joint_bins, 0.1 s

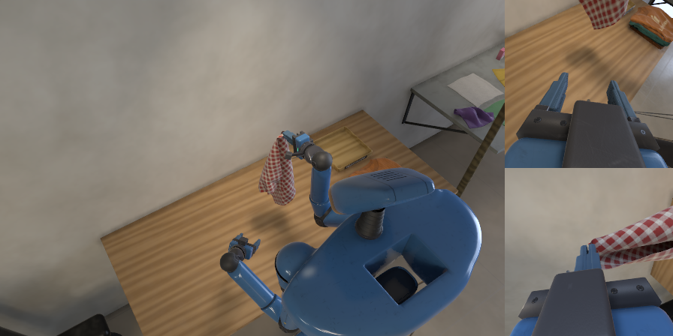R joints -18 41 137 -18 -99 91, 600 -116 1493, 98 0 -21, -21 0 -98, 2. L joints 21 -5 130 54 -100 -53, 454 171 1138, 47 -67 -57, -82 -58 0, 70. Torso joints 812. Base. Camera -371 619 2741, 55 -32 -77, -54 -84 -3

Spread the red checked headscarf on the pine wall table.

130 128 128 135 128 128 12 129 129 127 129 127 127 191 128 128 128 128
